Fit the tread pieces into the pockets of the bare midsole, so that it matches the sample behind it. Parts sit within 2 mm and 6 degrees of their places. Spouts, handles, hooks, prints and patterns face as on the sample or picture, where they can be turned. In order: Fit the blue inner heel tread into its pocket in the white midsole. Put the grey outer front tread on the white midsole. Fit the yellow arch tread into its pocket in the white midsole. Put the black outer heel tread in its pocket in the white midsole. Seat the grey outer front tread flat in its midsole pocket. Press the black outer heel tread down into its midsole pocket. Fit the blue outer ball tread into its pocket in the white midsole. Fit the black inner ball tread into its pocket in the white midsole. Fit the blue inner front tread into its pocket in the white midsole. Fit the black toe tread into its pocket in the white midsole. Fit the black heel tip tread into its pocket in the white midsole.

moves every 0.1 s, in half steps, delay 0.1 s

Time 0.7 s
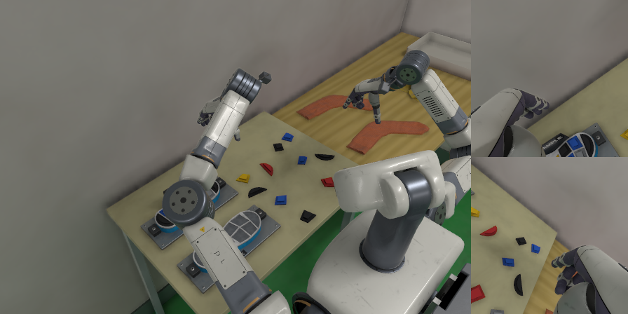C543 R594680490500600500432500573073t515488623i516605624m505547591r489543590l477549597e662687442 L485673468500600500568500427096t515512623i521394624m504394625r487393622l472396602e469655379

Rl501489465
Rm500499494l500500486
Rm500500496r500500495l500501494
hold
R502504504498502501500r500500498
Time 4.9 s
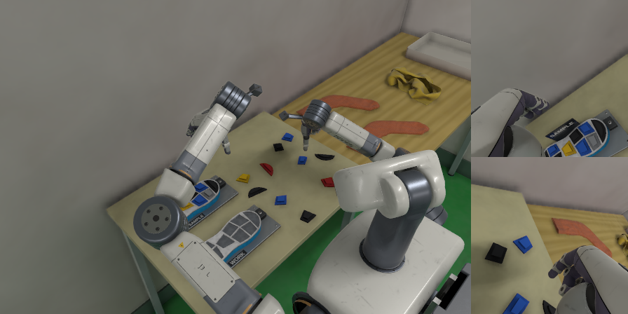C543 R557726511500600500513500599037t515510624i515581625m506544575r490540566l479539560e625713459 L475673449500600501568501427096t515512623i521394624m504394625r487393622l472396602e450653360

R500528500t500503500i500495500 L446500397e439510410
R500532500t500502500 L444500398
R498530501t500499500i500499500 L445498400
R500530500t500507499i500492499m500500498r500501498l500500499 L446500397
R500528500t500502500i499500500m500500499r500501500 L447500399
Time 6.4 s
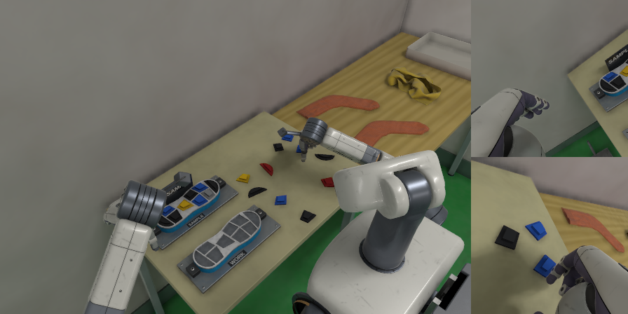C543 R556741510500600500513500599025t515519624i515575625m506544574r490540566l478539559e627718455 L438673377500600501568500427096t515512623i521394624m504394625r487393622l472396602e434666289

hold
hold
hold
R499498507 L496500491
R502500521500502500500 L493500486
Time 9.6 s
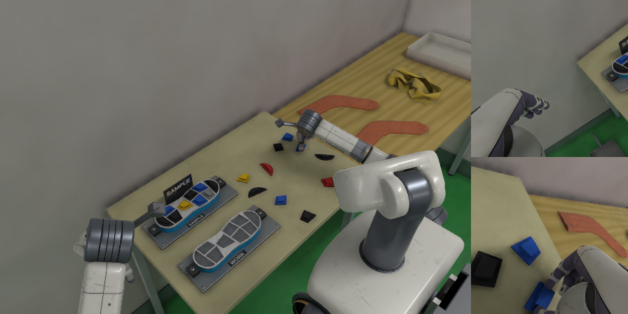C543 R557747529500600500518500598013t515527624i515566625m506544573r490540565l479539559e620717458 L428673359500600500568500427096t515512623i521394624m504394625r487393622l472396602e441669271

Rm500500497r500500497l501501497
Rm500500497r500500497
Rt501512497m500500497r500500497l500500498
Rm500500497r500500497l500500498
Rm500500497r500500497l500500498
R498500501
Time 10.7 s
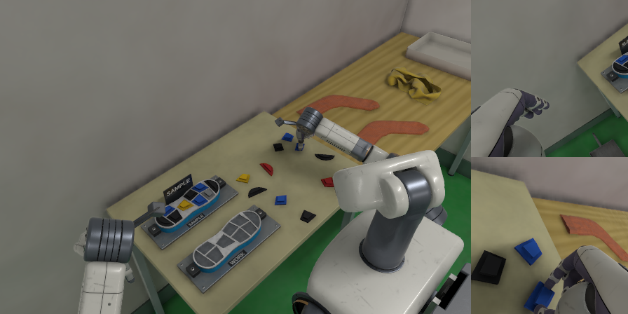C543 R554741525500600500509500600012t515527624i516565625m506544564r491541557l478541552e621715459 L428673360500600500568500427096t515512623i521394624m504394625r487393622l472396602e441669271

R430452410500438500500
R421468396500430500500r500502499l500500499
R416484390498428501500
R413496385498424501500e493506499
R411500386498424501500
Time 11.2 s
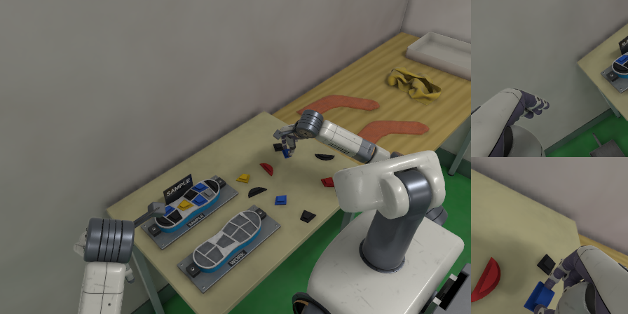C543 R536733501500600500456500590013t515527624i516565625m506545563r490543556l478542551e621716458 L429673360500600500568500427096t515512623i521394624m504394625r487393622l472396602e441669271

R412500387498424501500
R411500386498424501500
R411500386498424501500
R412500387499426503500
R413500385498424501500
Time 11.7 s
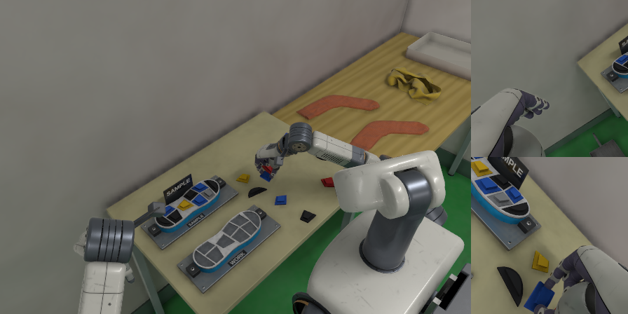C543 R515733472501600500410501544013t515527624i516565625m506545563r490544556l478542551e610719459 L429673360500600500568500427096t515512623i521394624m504394625r487393622l472396602e441669271

R414500387498424501500
R411500386498424501500
R413500389499426503500
R411500386501424502500
R414500387500426500500
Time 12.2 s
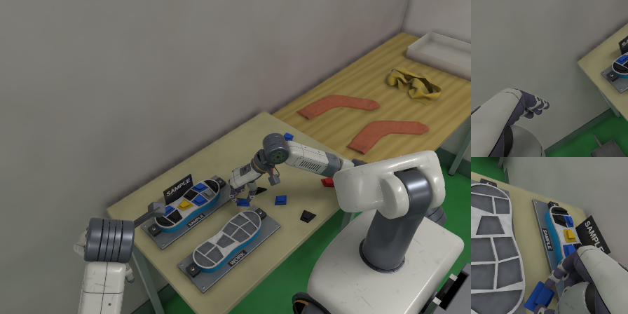C543 R493733444500600500402500480013t515527624i516565625m506545563r490544556l478542551e586720458 L428673360500600500568500427096t515512623i521394624m504394625r487393622l472396602e441669271

R414500387500426500500
R416500390498428501500
R426502403498436501500
R439502419500446500500
R459504445501462502500
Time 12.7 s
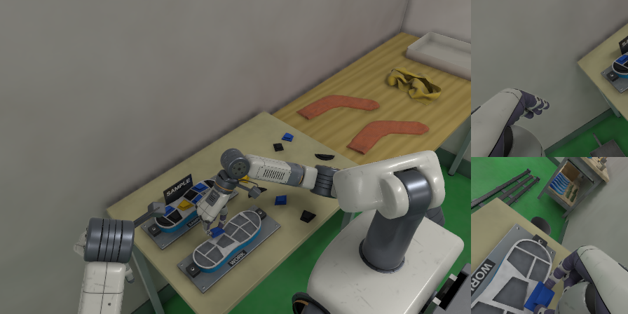C543 R473733417501600500431500427013t515527624i516565625m506545563r490544556l478542551e558716449 L428673359500600500568500427096t515512623i521394624m504394625r487393622l472396602e441669271

R473504464499476503500
R488504486
hold
R500500500500500500500
hold
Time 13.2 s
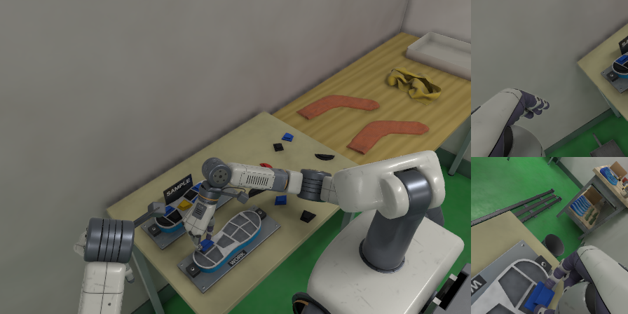C543 R468734410500600500443500418013t515527624i516565625m506545563r490544556l478542551e553715446 L429673360500600500568500427096t515512623i521394624m504394625r487393622l472396602e441669271

R500500500
R501506502
R501514502497500499500
R501520502
R501518502497498499500
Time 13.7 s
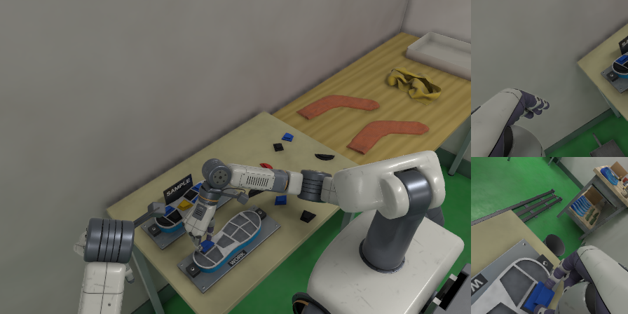C543 R468736410500600499443499418013t515527624i516565625m506545563r490544556l478542551e553717446 L428673360500600500568500427096t515512623i521394624m504394625r487393622l472396602e441669271

R500516500
R500516500
R500514500
hold
R500510500
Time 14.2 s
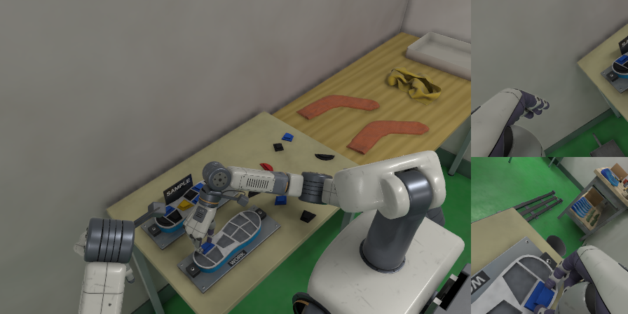C543 R468738410500600498444498417013t515527624i515565625m506545563r490544556l478542551e554718445 L429673359500600500568500427096t515512623i521394624m504394625r487393622l472396602e441669271

R500510500
hold
Ri501488497
R500502500t500508498i501492498m500500502r500499502l500499501
R500496500t500501500i500499500m500499507r500498506l501498505
R499486498498500501500t500496501i500504501m500499509r500496507l500499506
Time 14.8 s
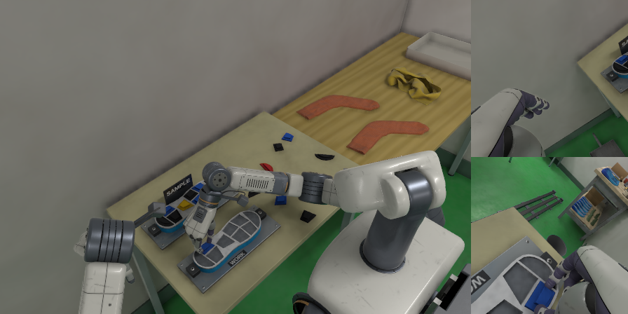C543 R468738410501600498444499417013t515528624i515566625m506545564r490543557l478541551e554717445 L429673359500600500568500427096t515512623i521394624m504394625r487393622l472396602e441669271

R496476493496500504500m500499505r500498507l501499507
R489480479495500507500t500496500i500504500m500500502r500499505
R481492467496500506500t500498500i500501500m500500502r500500502l501499503
R484506472r500500501
R492512488m500500502
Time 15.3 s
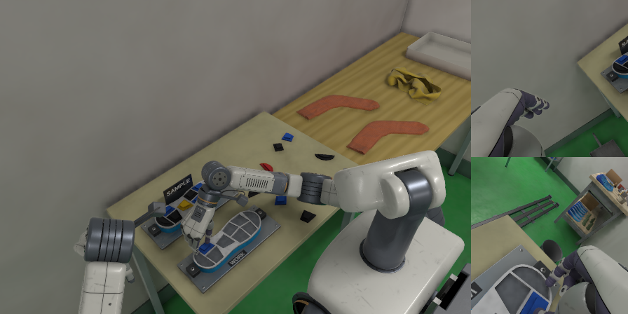C543 R466735406497600495444494417019t515523624i515570626m506543572r490540565l479539559e552718444 L429673360500600500568500427096t515512623i521394624m504394625r487393622l472396602e441669271

R499516498t500501500m500500502
R500518500
R500518500
hold
hold
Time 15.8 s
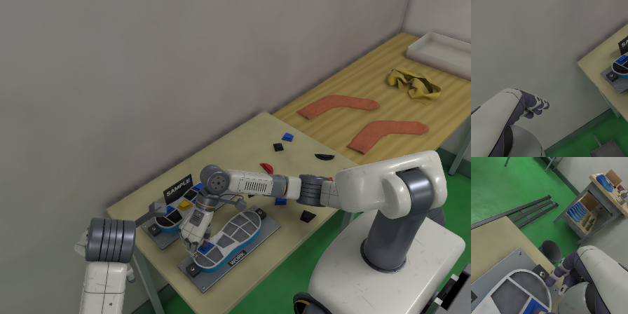C543 R465736405497600496444495417019t514523624i515570626m506543574r490540566l479539560e552718443 L429673359500600500568500427096t515512623i521394624m504394625r487393622l472396602e441669271

hold
Rt501502501
R501508502t501497501i500504500
R504492503t501496501
R514480511t501495500
R532470524498498501500
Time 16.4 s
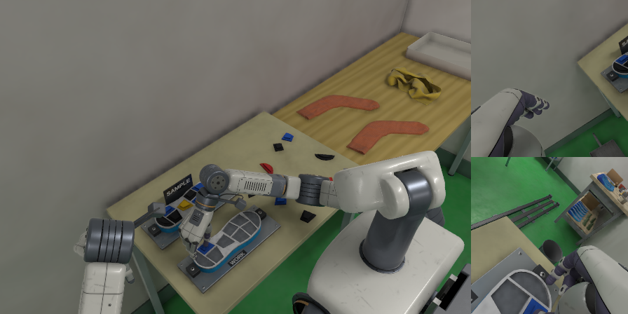C543 R466734406497600496444495417024t515520625i515574626m506543574r490540566l479539560e552717444 L428673359500600500568500427096t515512623i521394624m504394625r487393622l472396602e441669271

R557476538
R581488554500496500500t500500499
R599498564500494500500t500501500
R608500573502492499500
R614502575501492497500
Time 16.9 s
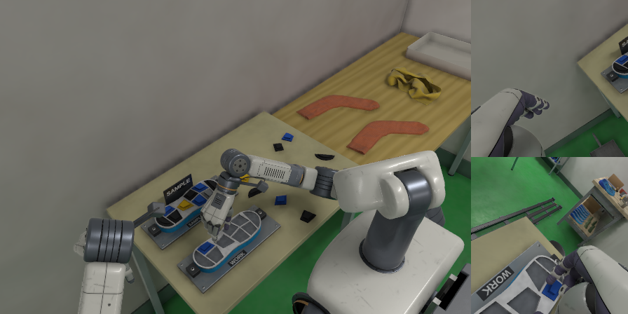C543 R486731419497600496448495415025t515519624i515574626m506543574r490540566l479539560e570719453 L428673360500600500568500427096t515512623i521394624m504394625r487393622l472396602e441669271

R615500577501492497500
R616500576501492497500
R616500576501492497500
R617502578501492497500
R616502579501494497500
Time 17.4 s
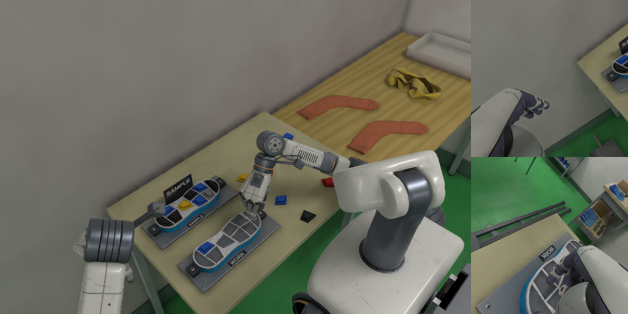C543 R515731438498600497453496412025t515519625i515574626m506543574r490540566l479539560e597718460 L428673360500600500568500427096t515512623i521394624m504394625r487393622l472396602e441669271

R615500577501494497500
R615500577502492499500
R614500575502492499500
R614500575501492497500
R614500575501492497500
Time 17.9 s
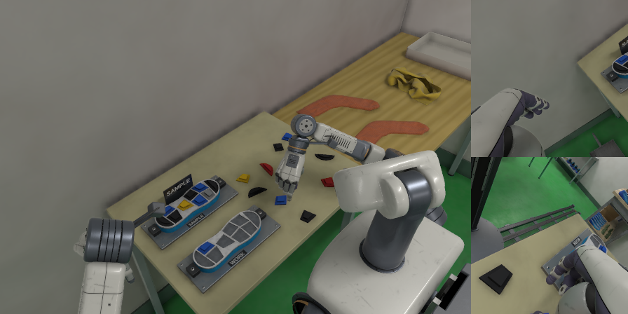C543 R544731458499600498458497409025t515519625i515574626m506543574r490540566l479539560e623711460 L429673360500600500568500427096t515512623i521394624m504394625r487393622l472396602e441669271

R614502575502492499500e589442489
R614502575502494499500e586428488
R616500576501494497500e573432486
R614506575501494497500
R612516576502492499500
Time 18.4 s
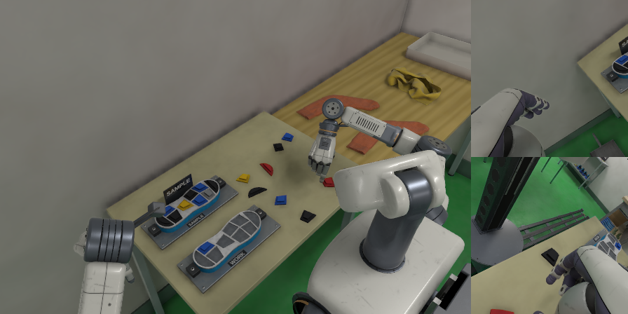C543 R573731477499600498464498407025t515519625i515574626m506543574r490540566l479539560e643696457 L429673359500600500568500427096t515512623i521394624m504394625r487393622l472396602e441669271

R604530569504492498500
R591542562
R570544545501496497500
R547538530
R524526517502498499500
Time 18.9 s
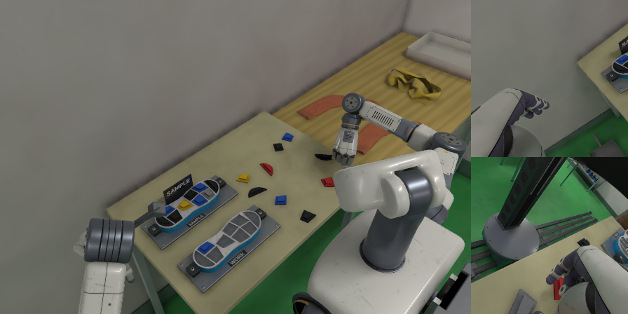C543 R593740491500600499468499405025t515519625i515574626m506543574r490540566l479539560e648693454 L429673360500600500568500427096t515512623i521394624m504394625r487393622l472396602e441669271

R508512507502498499500
hold
R499500498
hold
R500502500t500505500i500494500
R500512500
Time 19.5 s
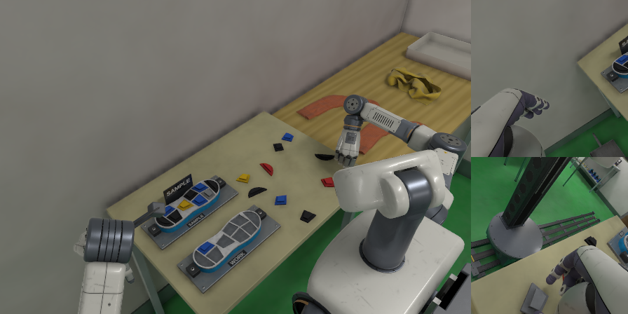C543 R595742492500600500469500405024t515519625i515574626m506543574r490540566l479539560e648693454 L428673360500600500568500427096t515512623i521394624m504394625r487393622l472396602e441669271

R499524498t500505500i500493500
R499526498t500505500i500493500
R500520500t500505500i500493500
R501510502t499505500i500493500
R500506500t500502499i500496499
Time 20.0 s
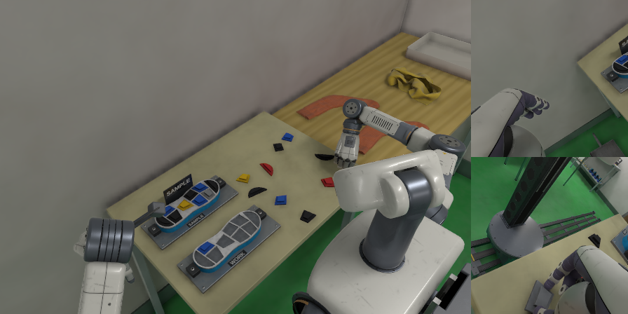C543 R595746491500600500469500405013t515526625i515564626m506543574r490540566l479539560e648694454 L428673360500600500568500427096t515512623i521394624m504394625r487393622l472396602e441669271

Rt500506498i501492497m500500499r500500499l500500499
Rt501512497i502488496m500500497r500500497l500500497
R501504502t501515496i502486495l501500497
Rm500500497r500500497
Rt501513497m500500497r500500497l501501497
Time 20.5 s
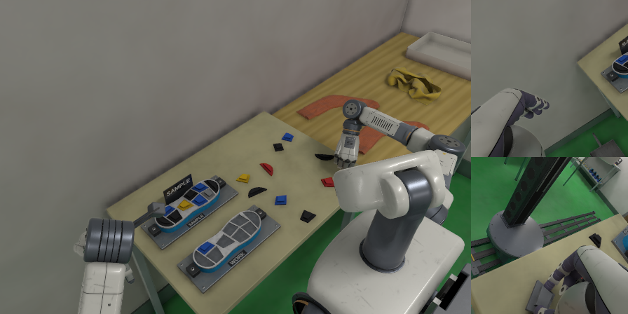C543 R595746491500600500469500405011t515527624i515564626m507543572r490540563l479539557e648695454 L428673359500600500568500427096t515512623i521394624m504394625r487393622l472396602e441669271

Rm500500497
Rm500500497r500500497l500500498
R498498501500502500500m500500497r500501497l500500498
R495488498500504500500
R483470488500512500500m500500497r500501498l500501498
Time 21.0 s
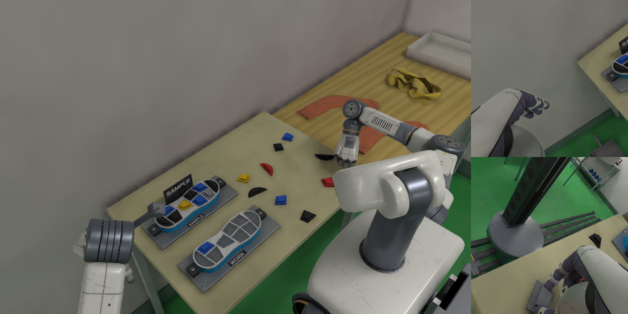C543 R594746491500600500468500405011t515527624i515564626m507544567r490540559l479540553e648694454 L428673359500600500568500427096t515512623i521394624m504394625r487393622l472396602e441669271

R465454475500524500500
R442446460500538500500
R419446445500552500500m500501498r499501499l500501499
R401458433500562500500
R393474426501568502500
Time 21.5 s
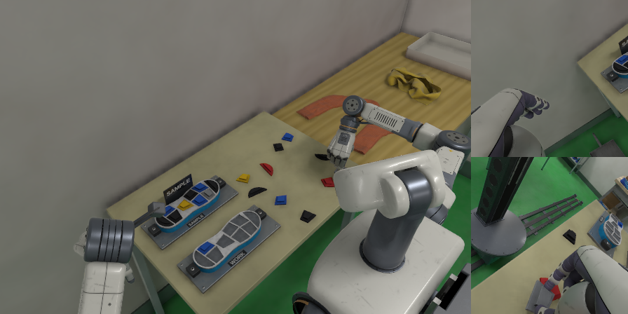C543 R581735482501600500441501419012t515527624i515564626m507544564r490541557l478541552e653687452 L428673360500600500568500427096t515512623i521394624m504394625r487393622l472396602e441669271

R391490425501570502500r500502499
R387496422499572503500
R388500424499572503500e492512506
R390500428499570503500 Le502496499
R389500426501568502500
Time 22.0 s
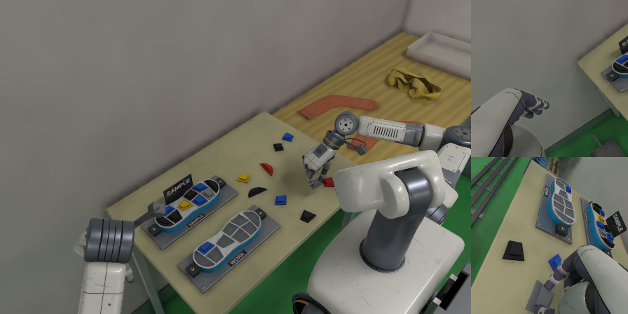C543 R554733463501600500406501466012t515527624i515564626m507545563r490543556l478541551e652687452 L429673359500600500568500427096t515512623i521394624m504394625r487393622l472396602e441669271

R391500425501568502500
R392500427501570502500
R389498426501572502500e351624528
R386498425501572502500
R387498427501572502500
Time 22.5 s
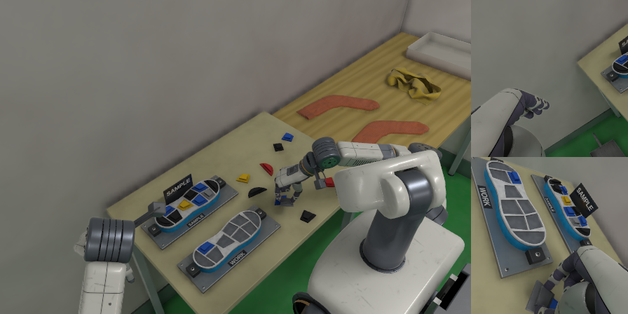C543 R527733445501600500403501525012t515527624i515564626m507545563r490543556l478541551e622714459 L429673360500600500568500427096t515512623i521394624m504394625r487393622l472396602e441668271

R393498429501570502500
R406500438502560499500
R427502449502548499500
R452504466500532500500
R472504480500520500500
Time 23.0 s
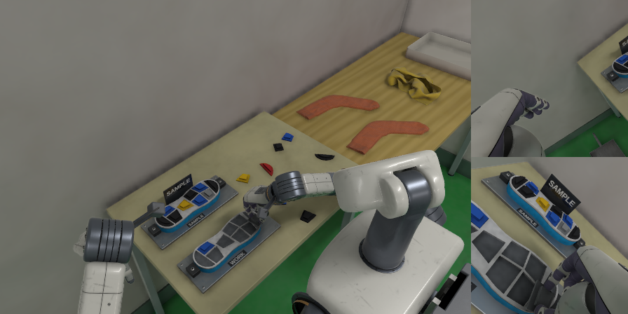C543 R504733429500600500428500569012t515527624i515564626m507545563r490543556l478541551e581726452 L428673359500600500568500427096t515512623i521394624m504394625r487393622l472396602e441668271

hold
R497502499
hold
hold
R499510498501500502500
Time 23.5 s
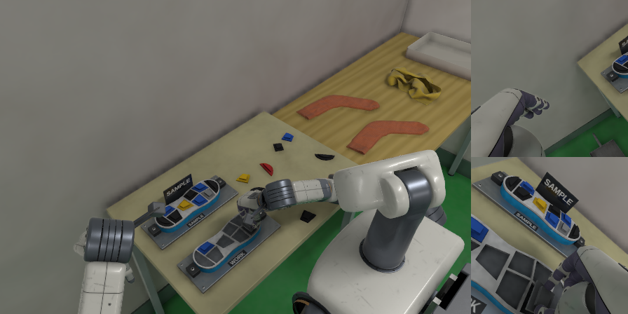C543 R502734428500600500432500573012t515527624i515564626m507545563r490543556l478541551e578727451 L428673360500600500568500427096t515512623i521394624m504394625r487393622l472396602e441668271

R498520496500500504500
R498522496
R500518500
R500514500
R500516500
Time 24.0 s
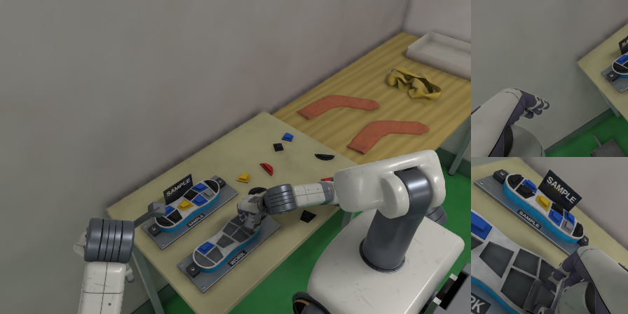C543 R502738427498600500432499573012t515527624i515563625m507545563r490543556l478541551e581729450 L429673360500600500568500427096t515512623i521394624m504394625r487393622l472396602e441668271

hold
hold
R500512500
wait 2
R502506499
R502500499
hold
